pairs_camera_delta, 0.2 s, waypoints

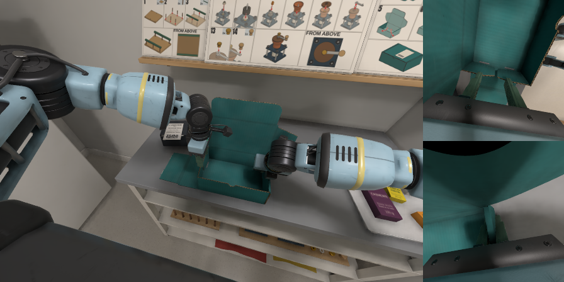R 209 114 585, 11 36 93, 97 16 -17, 10. L -33 61 557, 1 68 73, -25 71 -66, 49. Base. Head 14 44. Camera 517, 0 -72 -69

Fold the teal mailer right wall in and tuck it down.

R: position x=+0 y=+2 z=+2 rotation rx=-0.4 ry=+0.0 rz=-0.1 grip=-4 | L: position x=+0 y=+1 z=+1 rotation rx=-0.1 ry=+0.0 rz=+0.0 | base forward=+0 left=+0 turn_left=+0.0 | head pan=-0.1 tilt=+0.0
